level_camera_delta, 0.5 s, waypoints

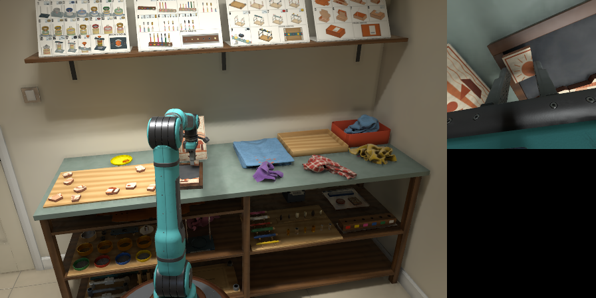R -189 858 1725, 0 100 0, -10 0 -99, 38. Base. Camera 905, -1 42 91, 100 3 0

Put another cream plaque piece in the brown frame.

R500512500500500500494 B500500500
